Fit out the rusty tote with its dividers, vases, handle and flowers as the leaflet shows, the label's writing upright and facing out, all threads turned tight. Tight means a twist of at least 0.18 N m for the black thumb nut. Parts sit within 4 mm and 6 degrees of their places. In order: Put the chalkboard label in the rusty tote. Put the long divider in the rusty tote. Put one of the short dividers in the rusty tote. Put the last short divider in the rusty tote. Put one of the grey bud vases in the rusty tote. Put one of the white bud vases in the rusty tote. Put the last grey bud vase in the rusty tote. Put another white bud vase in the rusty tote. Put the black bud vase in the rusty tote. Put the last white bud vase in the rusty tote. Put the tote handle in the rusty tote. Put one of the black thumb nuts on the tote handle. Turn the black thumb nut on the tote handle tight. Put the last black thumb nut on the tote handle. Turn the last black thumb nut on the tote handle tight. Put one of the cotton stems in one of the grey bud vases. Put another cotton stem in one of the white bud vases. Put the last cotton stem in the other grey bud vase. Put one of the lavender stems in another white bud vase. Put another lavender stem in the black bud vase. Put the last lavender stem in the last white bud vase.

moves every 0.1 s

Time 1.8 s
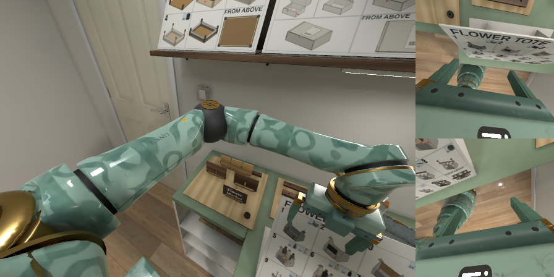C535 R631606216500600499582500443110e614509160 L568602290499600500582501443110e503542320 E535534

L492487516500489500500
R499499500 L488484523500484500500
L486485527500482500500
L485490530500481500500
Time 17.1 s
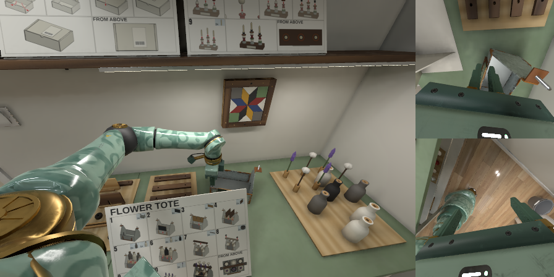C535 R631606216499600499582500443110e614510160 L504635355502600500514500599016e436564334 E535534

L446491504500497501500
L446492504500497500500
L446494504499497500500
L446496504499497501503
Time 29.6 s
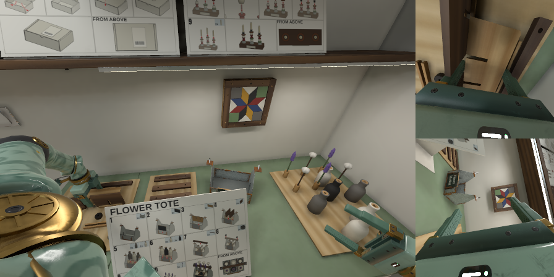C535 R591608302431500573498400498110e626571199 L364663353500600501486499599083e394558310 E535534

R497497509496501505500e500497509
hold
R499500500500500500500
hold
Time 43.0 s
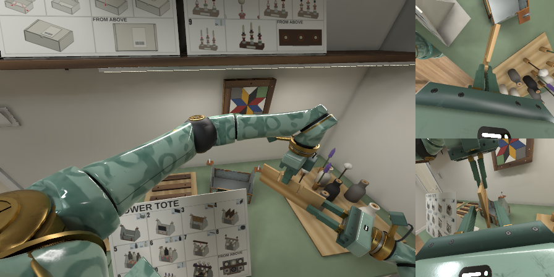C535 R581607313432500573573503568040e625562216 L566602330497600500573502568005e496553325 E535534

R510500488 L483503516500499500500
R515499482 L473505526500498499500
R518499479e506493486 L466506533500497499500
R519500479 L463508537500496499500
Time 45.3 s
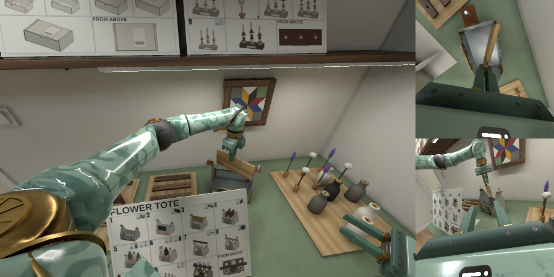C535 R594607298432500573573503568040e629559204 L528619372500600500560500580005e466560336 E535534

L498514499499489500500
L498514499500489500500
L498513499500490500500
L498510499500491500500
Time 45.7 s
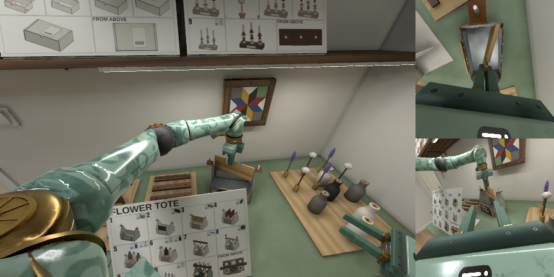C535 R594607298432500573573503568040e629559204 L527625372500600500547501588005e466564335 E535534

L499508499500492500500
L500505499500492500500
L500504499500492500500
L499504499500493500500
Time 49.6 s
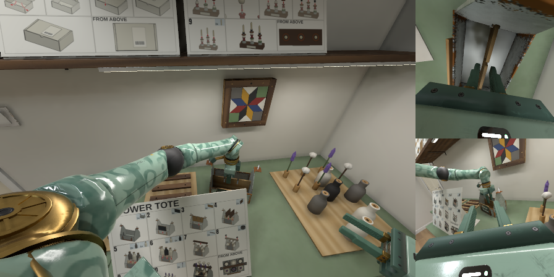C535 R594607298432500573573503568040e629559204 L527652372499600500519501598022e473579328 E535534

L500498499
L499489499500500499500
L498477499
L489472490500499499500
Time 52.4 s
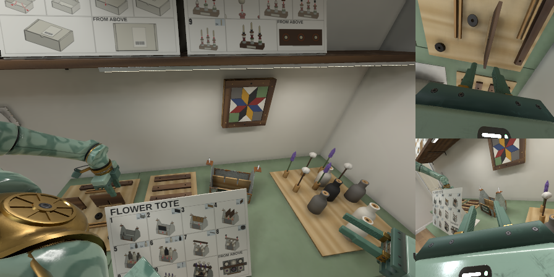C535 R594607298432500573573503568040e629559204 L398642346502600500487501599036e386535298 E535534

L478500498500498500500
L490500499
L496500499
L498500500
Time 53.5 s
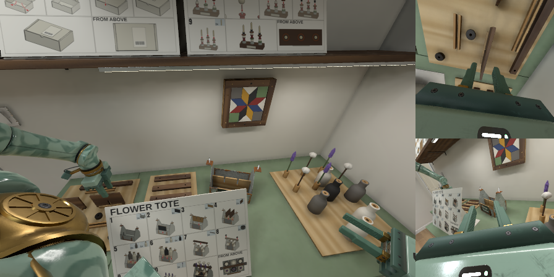C535 R594607298432500573573503568040e629559204 L392642346502600500485501599036e385535297 E535534

hold
L501510499501500501500
L502520499501500502500
L501520499
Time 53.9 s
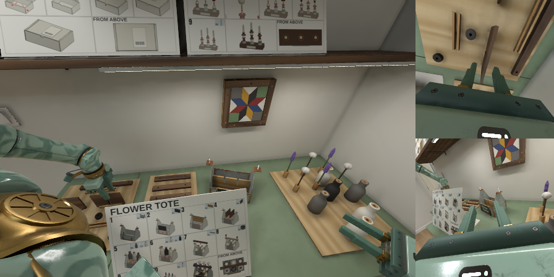C535 R594607298432500573573503568040e629559205 L392647346500600500485500599036e386537299 E535534

L500513499
L500506499
L500502500
L500501500
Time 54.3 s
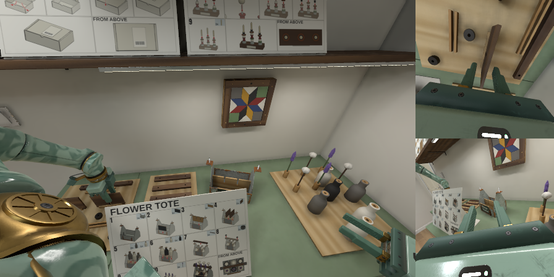C535 R594607298432500573573503568040e629559205 L392650346500600500485500599036e387539300 E535534

hold
hold
L500499500500500500464
hold
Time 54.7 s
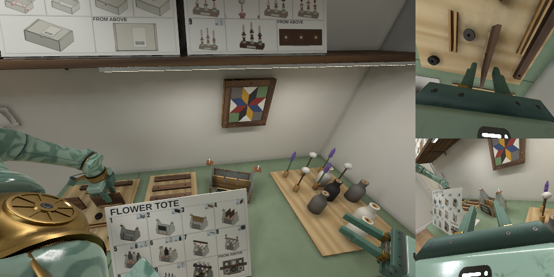C535 R594607298432500573573503568040e629559204 L392651345500600500485500599031e387540300 E535534

hold
hold
hold
hold
L500487499
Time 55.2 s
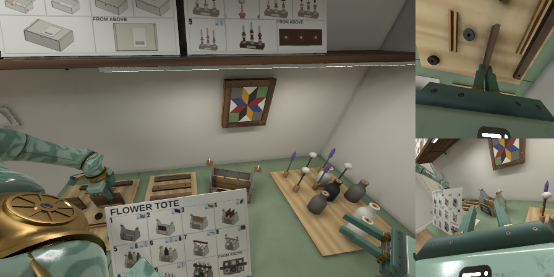C535 R594607298432500573573503568040e629559204 L392650346500600500485500599005e387540300 E535534

L502473499500501500500
L515466498500507500500e495482486
L531467496500513500500
L543470495500516500500
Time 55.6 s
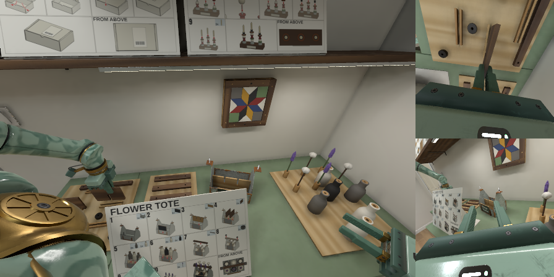C535 R594607298432500573573503568040e629559205 L399638345500600501495499600005e385532295 E535534

L548474494499517500500
L550477495499518500500
L552479495499519500500
L553480495500519499500
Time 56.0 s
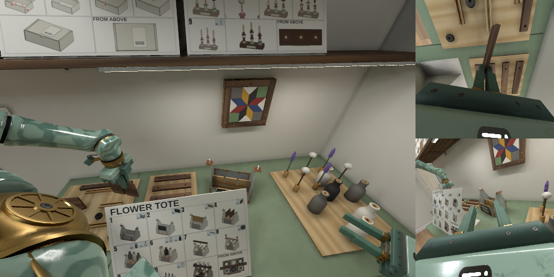C535 R594607298432500573573503568040e629559204 L420627343499600500522500598005e386530296 E535534

L553481496500518499500
L553482496500518500500
L552482497500518500500
L553482497500518499500
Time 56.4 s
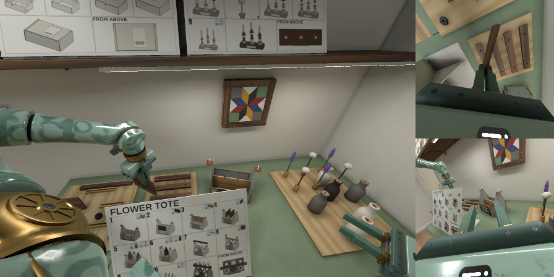C535 R594607298432500573573503568040e629559204 L443619342499600500548500588005e389537303 E535534

L554483498500518499500
L554485498500518500500
L554486499500518500500e536552532
L555487500500518500500
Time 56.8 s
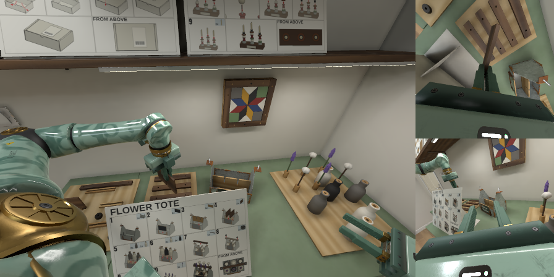C535 R594607298432500573573503568040e629559204 L466613341500600500570500572005e399558315 E535534

L555487501500518500500
L555489501500518500500
L555490502500519500500
L556492503500519500500e553499524
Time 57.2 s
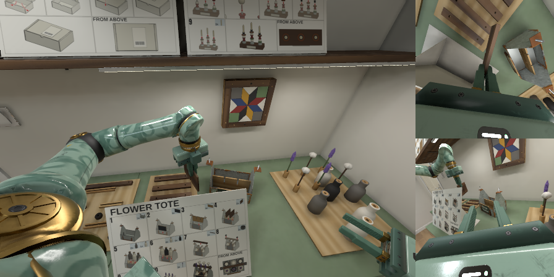C535 R594607298432500573573503568040e629559204 L487609342500600500585500553005e421567328 E535534

L555493505500518500500e552493520
L555496507500518499500e551490516
L555500510500518499500e550492511
L553505514501518499500
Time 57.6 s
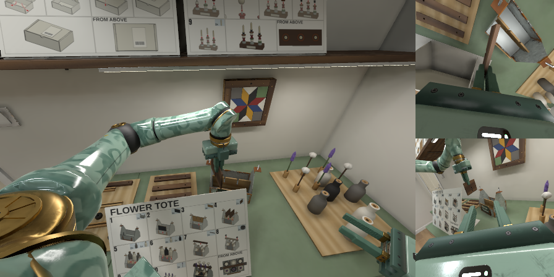C535 R594607298432500573573503568040e629559205 L514607346499600499597501525005e444563336 E535534

L550511518501519499500
L543521524500519499500
L535528528500519499500e539501496
L524531528501517498500
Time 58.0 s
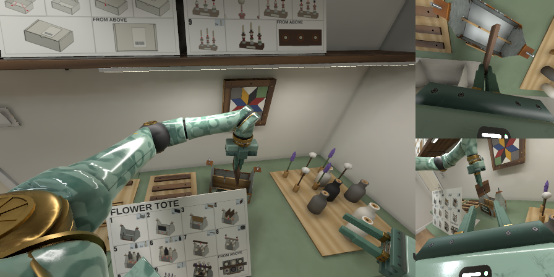C535 R594607298432500573573503568040e629559204 L533615356498600499600502496005e465562336 E535534

L514529526501514498500
L506522518501509499500e514503496
L502513511501505499500e507498499
L500506506
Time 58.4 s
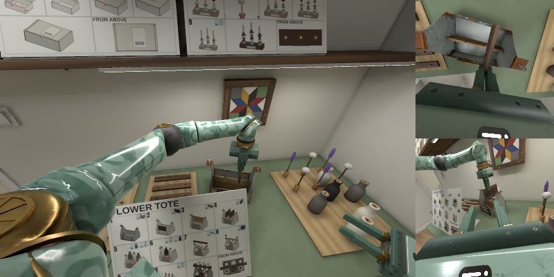C535 R594607298432500573573503568040e629559204 L537624364499600500598501481005e472563334 E535534

L499503502500501500500
L499502500
hold
hold
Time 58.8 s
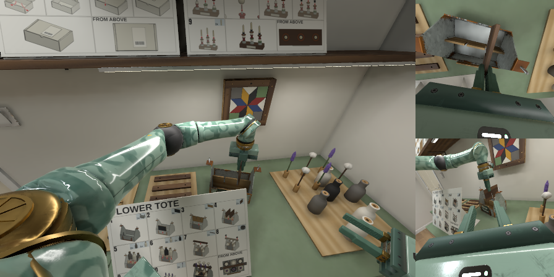C535 R594607298432500573573503568040e629559204 L537625364499600500598501480005e473563334 E535534

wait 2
L500499500
L500500500
L500507499
L499514498500499500500
L499515499
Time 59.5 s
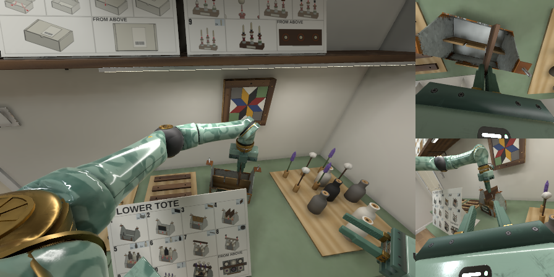C535 R594607298432500573573503568040e629559204 L537628364499600500598501480005e473565333 E535534

L499514500
L500513499
L500513499
L500515499
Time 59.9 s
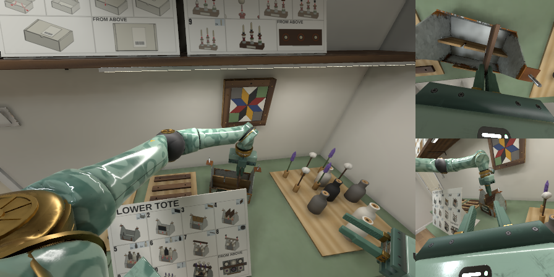C535 R594607298432500573573503568040e629559204 L537634364499600500598501481005e474568332 E535534

L500517500
L500516500
L499516500
L499515500
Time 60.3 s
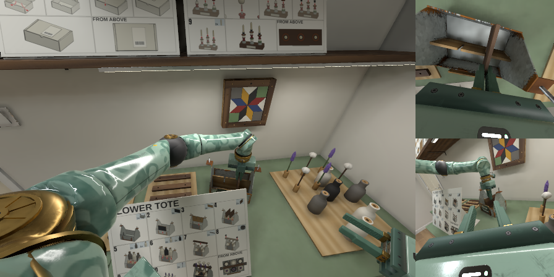C535 R594607298432500573573503568040e629559204 L537641364499600500598501481005e475571331 E535534

L499515499
L500518499
L500519500
L499516500
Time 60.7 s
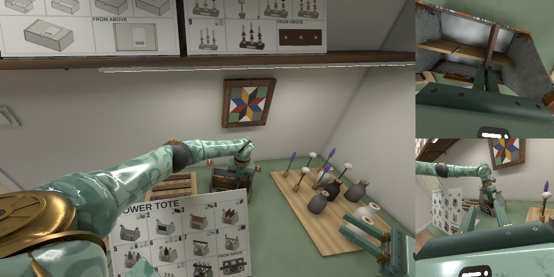C535 R594607298432500573573503568040e629559204 L537649364499600500598501481005e477575329 E535534

L499512500
L500507500
hold
L500501499
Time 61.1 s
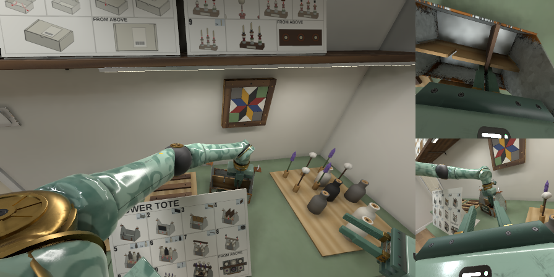C535 R594607298432500573573503568040e629559205 L537652364499600500598501481005e479577328 E535534

hold
hold
L500500500
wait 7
L500500500500500500515
hold
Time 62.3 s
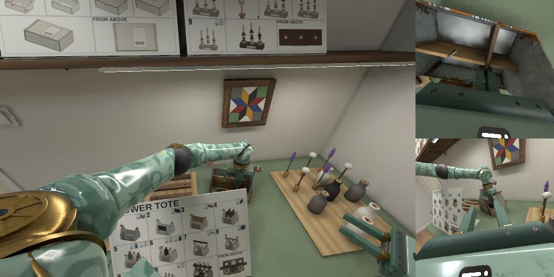C535 R594607298432500573573503568040e629559205 L537652364499600500598501481017e479577328 E535534

hold
hold
L499496499
L499485499
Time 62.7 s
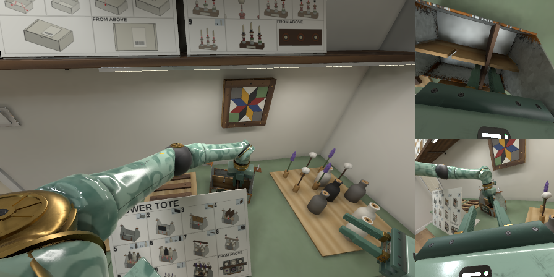C535 R594607298432500573573503568040e629559204 L537652364499600500598501481020e479577328 E535534

L495475498500498500500
L478475493500493500500
L461482486499488500500
L450487483499485499500
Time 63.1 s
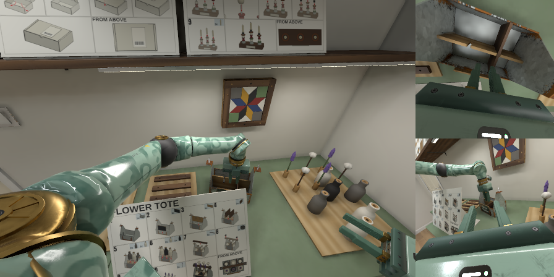C535 R594607298432500573573503568040e629559204 L528643361499600500599501490020e464573333 E535534

L447489483499484500500
L446491484499484500500
L445493485499483500500
L445495487499483500500e446497490
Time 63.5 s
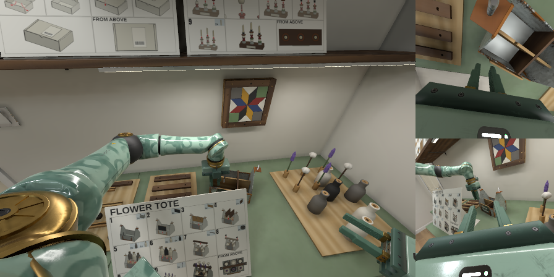C535 R594607298432500573573503568040e629559204 L509639355500600500599500511020e438571333 E535534

L444496488499484501500e448495486
L444497490499484501500
L444497491500484500500
L443499492500484500500
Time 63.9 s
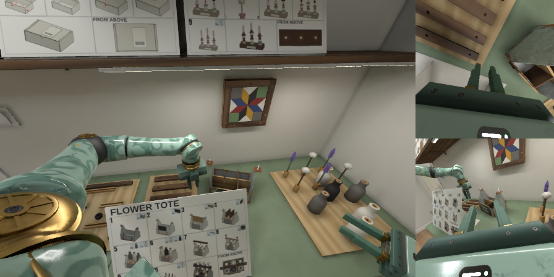C535 R594607298432500573573503568040e629559205 L483637349501600500593499537020e416567326 E535534

L444500493499484501506
L444500494499484501500
L444500494500484500508
L444501495500484500500
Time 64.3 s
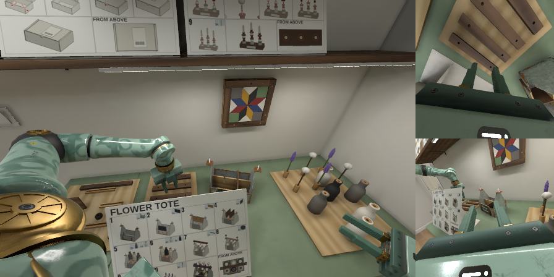C535 R594607298432500573573503568040e629559204 L459637346500600500581500558034e399557315 E535534

L444502496499484500500
L444502497499484500500
L444502497500484500500
L444503497500484500500
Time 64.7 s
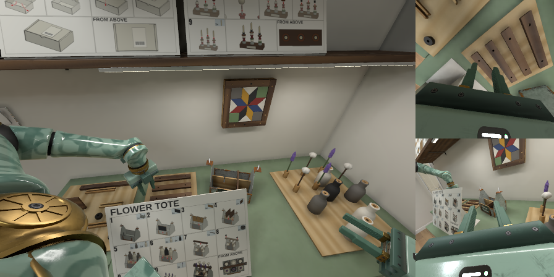C535 R594607298432500573573503568040e629559205 L434638345501600500565500576034e389544304 E535534

L445503497500484500503
L444503497500484500500e490483480
L444503498500484500500e492489483
L445503498500484500500
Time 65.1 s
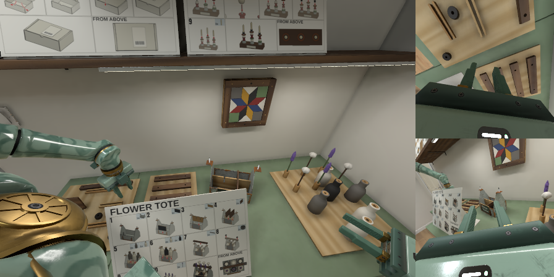C535 R594607298432500573573503568040e629559204 L410640343501600500545499590037e385536296 E535534

L445503497500485501500
L445503497500485501500
L444503498500484500500
L444502497500484500500
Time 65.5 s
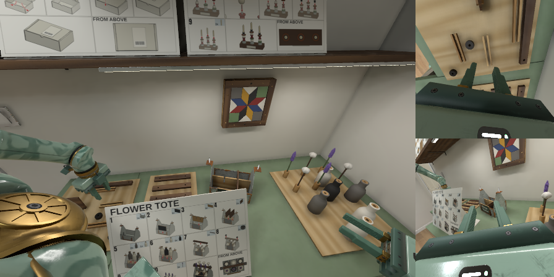C535 R594607298432500573573503568040e629559204 L390641342500600500525500597037e383534292 E535534

L444502497500484500500
L444502496500484500500e497510497
L447501496500485500500e497514499
L452500496500487500500
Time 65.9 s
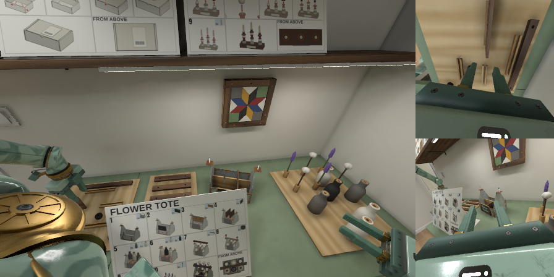C535 R594607298432500573573503568040e629559204 L363642340501600500499500600037e382538291 E535534

L460500496500489501500
L474500498500492501500
L486500499500495501500
L493500499
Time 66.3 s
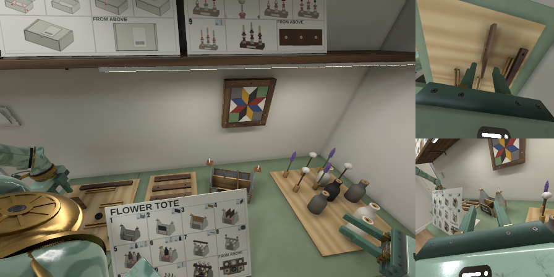C535 R594607298432500573573503568040e629559204 L351642339501600500486500599037e382542293 E535534

L496500499
L499500499500500500500
hold
hold
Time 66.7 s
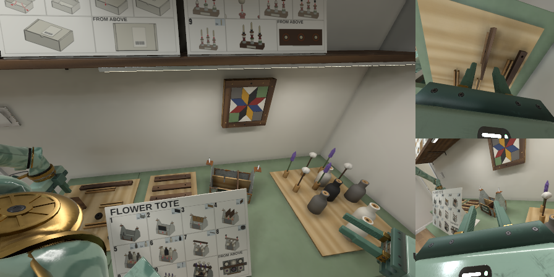C535 R594607298432500573573503568040e629559204 L350642339500600500486500599037e382542293 E535534

L500502500
L501511500
L502520500
L501519501
